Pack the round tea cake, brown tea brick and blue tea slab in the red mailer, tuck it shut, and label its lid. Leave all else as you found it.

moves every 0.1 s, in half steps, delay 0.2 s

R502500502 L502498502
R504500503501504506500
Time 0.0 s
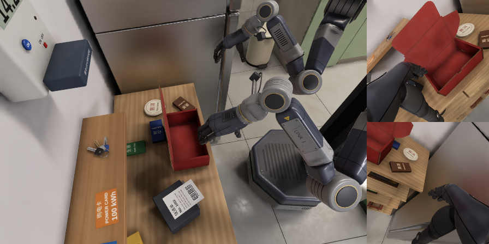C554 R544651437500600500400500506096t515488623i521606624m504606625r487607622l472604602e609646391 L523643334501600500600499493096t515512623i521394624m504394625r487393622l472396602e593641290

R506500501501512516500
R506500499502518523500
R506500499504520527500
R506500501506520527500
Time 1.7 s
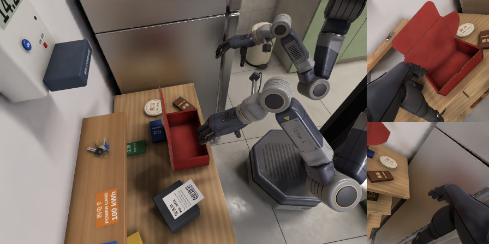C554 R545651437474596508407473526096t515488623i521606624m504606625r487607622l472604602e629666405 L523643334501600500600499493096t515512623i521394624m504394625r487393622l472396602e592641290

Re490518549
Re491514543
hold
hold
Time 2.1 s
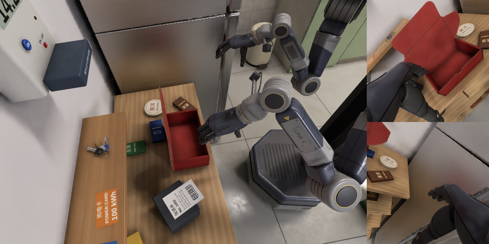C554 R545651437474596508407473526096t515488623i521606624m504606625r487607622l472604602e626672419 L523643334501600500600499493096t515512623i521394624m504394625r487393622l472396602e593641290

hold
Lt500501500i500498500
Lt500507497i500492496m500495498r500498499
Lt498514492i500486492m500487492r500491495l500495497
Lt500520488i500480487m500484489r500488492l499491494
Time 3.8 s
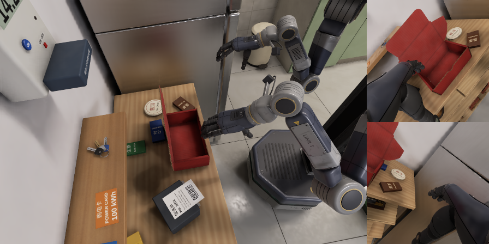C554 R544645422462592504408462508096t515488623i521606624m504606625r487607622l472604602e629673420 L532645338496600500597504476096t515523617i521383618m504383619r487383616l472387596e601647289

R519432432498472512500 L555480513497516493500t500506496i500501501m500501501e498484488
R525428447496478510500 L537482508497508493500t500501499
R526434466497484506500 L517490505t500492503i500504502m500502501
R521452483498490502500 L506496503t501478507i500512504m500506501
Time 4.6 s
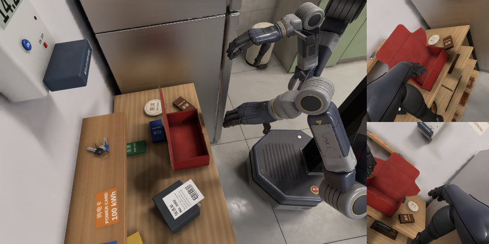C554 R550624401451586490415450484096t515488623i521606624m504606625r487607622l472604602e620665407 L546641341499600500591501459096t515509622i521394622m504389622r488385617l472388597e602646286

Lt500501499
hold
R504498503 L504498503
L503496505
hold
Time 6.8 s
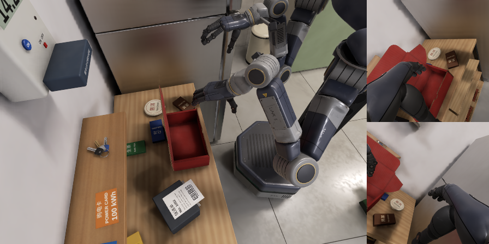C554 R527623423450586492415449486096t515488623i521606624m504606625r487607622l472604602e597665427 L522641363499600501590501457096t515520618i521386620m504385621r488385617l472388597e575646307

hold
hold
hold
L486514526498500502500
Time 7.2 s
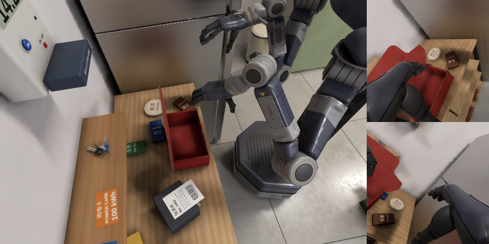C554 R526624424450586492415450487096t515488623i521606624m504606625r487607622l472604602e597665428 L521641364500600500590501457096t515520618i521386620m504385621r488385617l472388597e575646308

L469532552
L462542569495500503500
L459544578495498503500
L458546580495498503500
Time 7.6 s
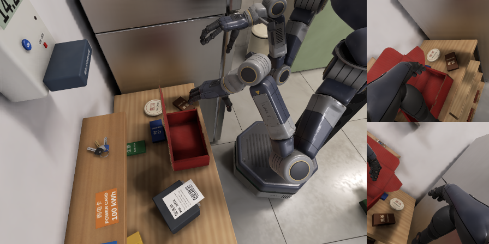C554 R527624424450586492415450486096t515488623i521606624m504606625r487607622l472604602e597665428 L517645369499600499590501457096t515520618i521386620m504385621r487385617l472388597e572647310

L457548578495498505500e465500543
L453550575495498505500e465498543
L449550573495496505500e464496547
L442550567495494507500
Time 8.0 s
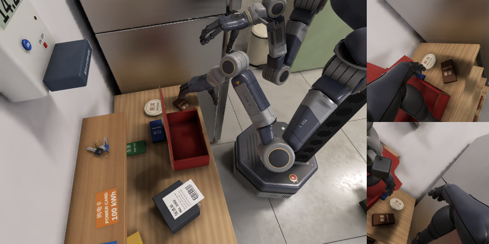C554 R526624424450586492415450487096t515488623i521606624m504606625r487607622l472604602e597665428 L507655385497600495591501458096t515520618i521386620m504385621r487385617l472388597e564647320

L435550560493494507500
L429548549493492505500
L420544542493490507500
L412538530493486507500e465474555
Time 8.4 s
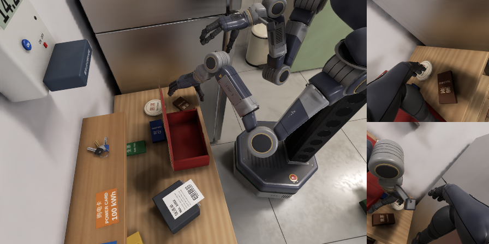C554 R526624424450586492415450487096t515488623i521606624m504606625r487607622l472604602e597665428 L494667400494599490592501461096t515520618i521386620m504385621r487385617l472388597e556646331

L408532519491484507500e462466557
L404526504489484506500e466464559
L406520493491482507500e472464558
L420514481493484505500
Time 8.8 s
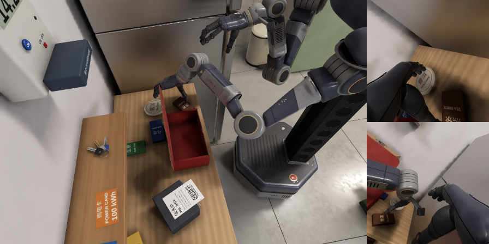C554 R526624424450586492415450487096t515488623i521606624m504606625r487607622l472604602e597665428 L475676407492598482595502470096t515520618i521386620m504385621r487385617l472388597e548641343

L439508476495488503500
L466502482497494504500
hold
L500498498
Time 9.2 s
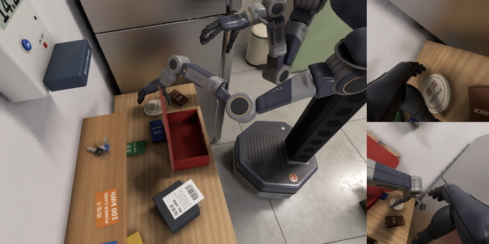C554 R526624424450586492415450487096t515488623i521606624m504606625r487607622l472604602e597665428 L457680403493597475598502481096t515520618i521386620m504385621r487385617l472388597e543634354

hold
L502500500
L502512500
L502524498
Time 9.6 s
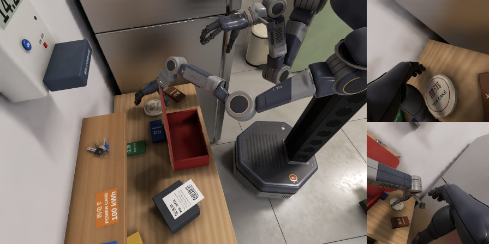C554 R527624424450586492415450487096t515488623i521606624m504606625r487607622l472604602e597665428 L456680402492596475598504481096t515520618i521386620m504385621r487385617l472388597e543633355

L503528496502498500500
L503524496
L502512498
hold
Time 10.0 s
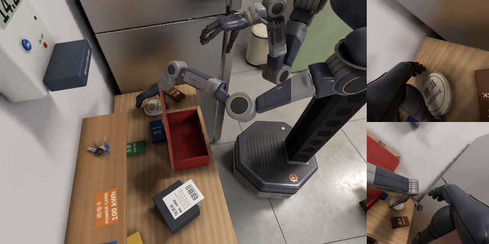C554 R526624424450586492415450487096t515488623i521606624m504606625r487607622l472604602e597665428 L456686402492597476598504482096t515520618i521386620m504385621r487385617l472388597e543635355

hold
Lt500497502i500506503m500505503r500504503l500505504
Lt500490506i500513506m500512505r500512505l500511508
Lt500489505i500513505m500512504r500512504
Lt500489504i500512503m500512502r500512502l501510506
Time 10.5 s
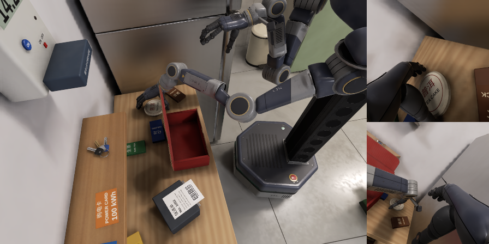C554 R526624424450586492415450487096t515488623i521606624m504606625r487607622l472604602e597665428 L456687402492597476598504482096t515519619i521389621m504388622r488387618l472391599e544636355

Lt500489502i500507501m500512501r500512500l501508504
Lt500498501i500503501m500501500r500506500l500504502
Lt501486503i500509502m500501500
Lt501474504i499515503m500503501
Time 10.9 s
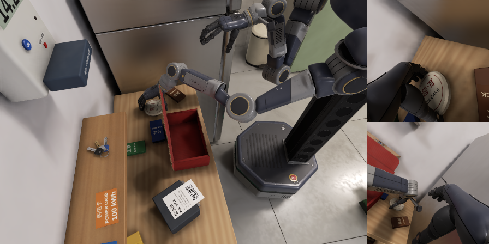C554 R526624424450586492415450487096t515488623i521606624m504606625r487607622l472604602e597665428 L456687402492597476598504482095t515510623i521399625m504401625r488405621l472404607e544636355

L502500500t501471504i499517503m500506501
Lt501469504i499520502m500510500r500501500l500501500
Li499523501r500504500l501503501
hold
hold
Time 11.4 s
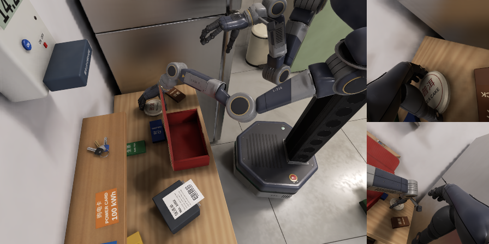C554 R527624424450586492415450487096t515488623i521606624m504606625r487607622l472604602e597665428 L456686402492597476598504482093t514508624i521399625m504400626r488404621l472404607e544636355

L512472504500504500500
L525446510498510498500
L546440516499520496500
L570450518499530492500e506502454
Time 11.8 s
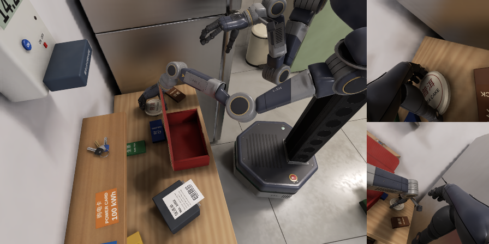C554 R526624424450586492415450487096t515488623i521606624m504606625r487607622l472604602e597665428 L457684402492597476598503481093t514509624i521400625m503402625r488408621l473409609e544636354

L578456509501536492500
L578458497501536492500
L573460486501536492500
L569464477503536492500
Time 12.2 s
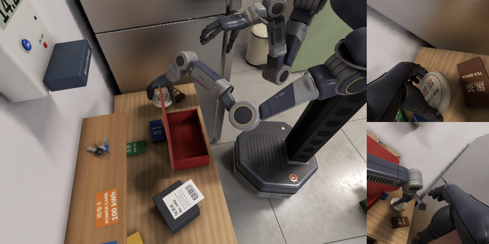C554 R527624424450586492415450486096t515488623i521606624m504606625r487607622l472604602e597665428 L472672405491597478591499458093t514508624i521400625m503402625r488408621l473409609e546637342

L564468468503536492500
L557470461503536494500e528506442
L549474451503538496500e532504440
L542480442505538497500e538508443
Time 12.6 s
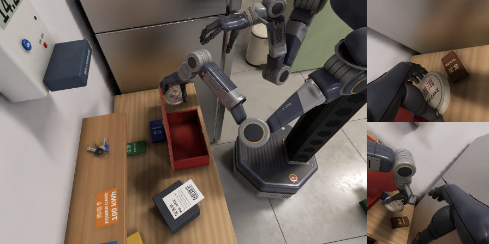C554 R526624424450586492415450486096t515488623i521606624m504606625r487607622l472604602e597665428 L484665400490598481578496438092t514508624i521400625m503402625r488408621l473409609e551640332

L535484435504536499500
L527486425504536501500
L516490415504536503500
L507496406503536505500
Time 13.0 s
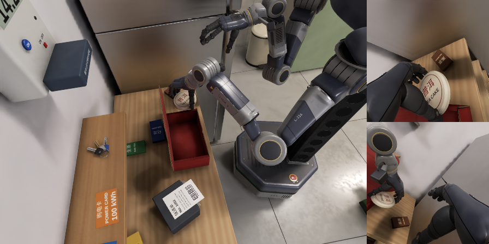C554 R526624424450586492415450486096t515488623i521606624m504606625r487607622l472604602e597665428 L494661386486598488554497416092t514508624i521400625m503402625r488408621l473409608e562643317

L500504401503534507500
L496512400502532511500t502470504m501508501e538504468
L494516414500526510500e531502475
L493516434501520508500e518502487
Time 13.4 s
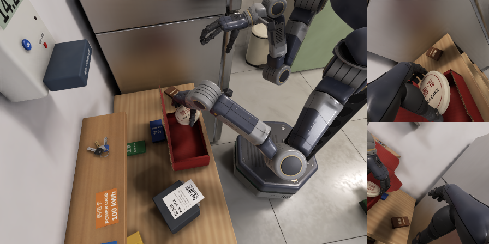C554 R526624424450586492415450486096t515488623i521606624m504606625r487607622l472604602e597665428 L495660368481598495533502405092t514508624i521400625m503402625r488408621l473409608e570644310

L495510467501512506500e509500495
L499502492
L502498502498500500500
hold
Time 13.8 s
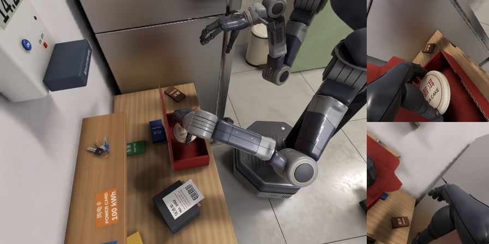C554 R526624424450586492415450486096t515488623i521606624m504606625r487607622l472604602e597665428 L494664353474597500517505402092t515509624i521400625m504402626r488408621l473408608e575645307

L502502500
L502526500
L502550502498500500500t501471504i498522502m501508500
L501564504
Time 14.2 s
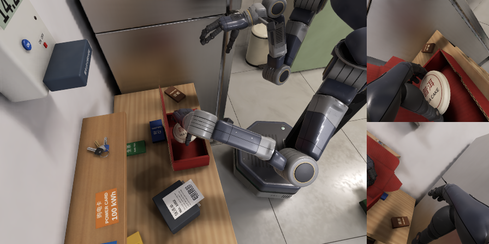C554 R526624424450586492415450487096t515488623i521606624m504606625r487607622l472604602e597665428 L493665353474597500517504402092t515509624i521400625m504402626r488408621l473408608e576646307

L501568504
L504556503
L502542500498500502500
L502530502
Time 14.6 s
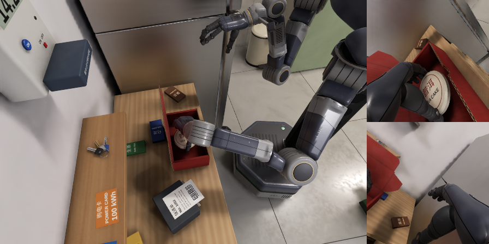C554 R526624424450586492415450486096t515488623i521606624m504606625r487607622l472604602e597665428 L493678354475597499517504402092t515509624i521400625m504402626r488408621l473408608e578651310

L502520502t500478504i499517502m501506500
L504510503t500493502i500506501m500502500l500499500
Lt500501500i500499500m500499500r500499500
Lt501501500i500497500m500498501r500497500l500498499
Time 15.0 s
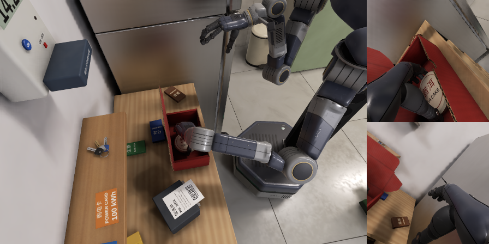C554 R526624424450586492415450486096t515488623i521606624m504606625r487607622l472604602e597665428 L493686353474597498517503402093t515509624i521400625m504402625r488408621l473408608e580654312

Lt501502499i500496500m500497500r500496500l500497499
Lt501503499m500496500r500495500l500496498
Lt500509496i500493497m501489498r500485498l499488494
Lt500505497m501491498r500486498l500489494
